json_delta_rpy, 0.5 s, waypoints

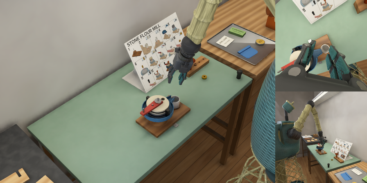R 605 -148 195, 28 0 -96, -83 -50 -24, 44. Base. Camera 116 1023 1299, 38 -62 -69, -87 -49 -3

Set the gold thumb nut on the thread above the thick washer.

{"arm": {"position": {"x": -27.8, "y": -135.1, "z": -60.2}, "rotation": {"roll": -9.3, "pitch": 2.2, "yaw": 31.0}, "grip": 0.44}, "base": {"forward": -0.1, "left": 0.0, "turn_left": 0.0}}
